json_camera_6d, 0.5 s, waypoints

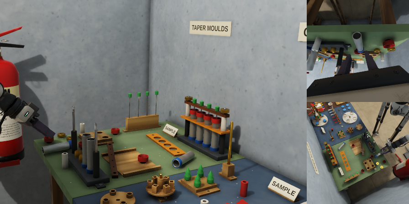R -351 105 1129, 65 63 43, -56 2 83, 40. Base. Camera 1237, 3 -97 -23
{"arm": {"position": [-0.351, 0.105, 1.129], "rotation": [-0.510, 0.779, -0.365, -0.560, 0.022, 0.828], "gripper": 0.040}, "base": [0.000, 0.000, 0.000]}

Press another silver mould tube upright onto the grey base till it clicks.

{"arm": {"position": [-0.351, 0.127, 1.134], "rotation": [-0.511, 0.779, -0.363, -0.560, 0.018, 0.828], "gripper": 0.040}, "base": [0.000, 0.000, 0.000]}
